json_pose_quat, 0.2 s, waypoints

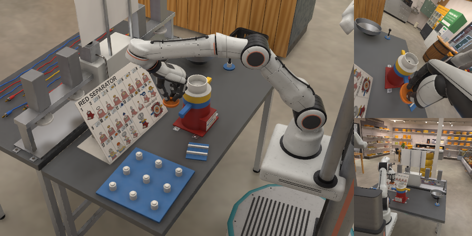R 604 91 997, 1 0 -100, -71 -70 -1, 5, tips 22 50 176, 33 75 178, 9 77 178, -14 59 86, -31 57 78. Base. Camera 53 1395 2086, 28 -71 -65, -93 -37 0
{"arm": {"position": [0.604, 0.091, 0.997], "rotation": [0.001, -0.922, 0.387, -0.007], "gripper": 0.005, "thumb": [0.022, 0.050, 0.176], "index": [0.033, 0.075, 0.178], "middle": [0.009, 0.077, 0.178], "ring": [-0.014, 0.059, 0.086], "little": [-0.031, 0.057, 0.078]}, "base": [0.000, 0.000, 0.000]}

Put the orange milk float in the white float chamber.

{"arm": {"position": [0.591, 0.063, 1.033], "rotation": [-0.008, -0.966, 0.259, -0.003], "gripper": 0.000, "thumb": [0.022, 0.054, 0.175], "index": [0.034, 0.073, 0.178], "middle": [0.009, 0.074, 0.177], "ring": [-0.014, 0.058, 0.086], "little": [-0.030, 0.057, 0.078]}, "base": [0.000, -0.001, 0.000]}
